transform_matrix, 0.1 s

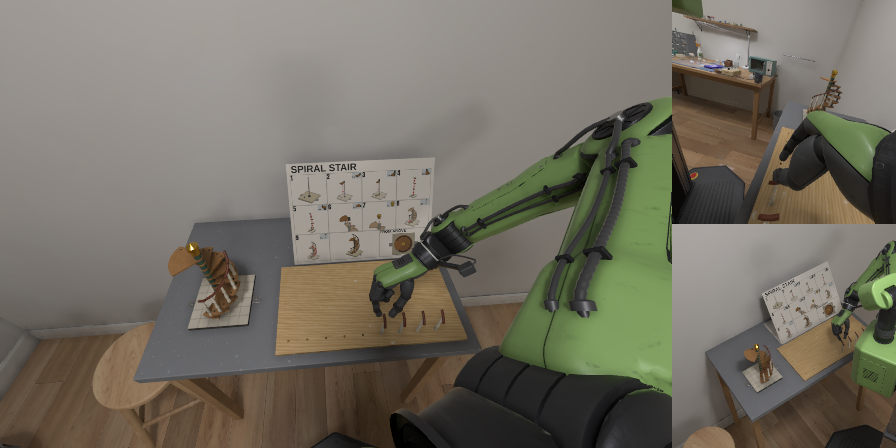R 311 -267 123, -29 31 -90, 47 87 15, 6, tips 15 32 124, 16 61 125, 6 44 74, -10 41 66. Base. Head -29 46. Camera 121 -39 684, 61 -33 -72, -48 -88 0
matrix: -0.835 0.466 -0.292 0.311 0.376 0.872 0.315 -0.267 0.402 0.153 -0.903 0.123; gripper: 0.006; thumb: 0.015 0.032 0.124; index: 0.016 0.061 0.125; middle: 0.006 0.044 0.074; ring: -0.010 0.041 0.066
base: 0.000 0.000 0.000
head: -0.499 0.801

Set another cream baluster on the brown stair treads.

matrix: -0.837 0.465 -0.289 0.310 0.380 0.873 0.304 -0.267 0.394 0.145 -0.908 0.119; index: 0.016 0.062 0.125; middle: 0.005 0.044 0.074
